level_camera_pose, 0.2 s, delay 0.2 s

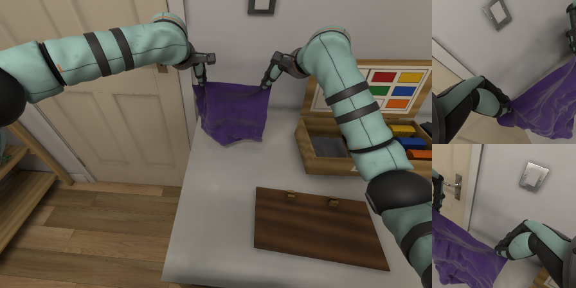R 132 305 512, -42 90 14, 8 -12 99, 0, tips 10 35 105, 18 37 104, 4 41 107. L -42 304 529, 19 98 11, -9 13 -99, 0, tips 11 -34 104, 18 -39 104, 4 -41 106. Base. Head 5 38. Camera 563, -1 73 68, 100 1 0
R533576378458590514508488599000t500500500i500500500m500500500 L490576382519598511491513401000t500500500i500500500m500500500 B500500500 E500500

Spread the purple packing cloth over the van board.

R533577379458590515508487599000t505528485i497484491m501488492 L490576384519597512491514401000t505472486i498516491m500512493
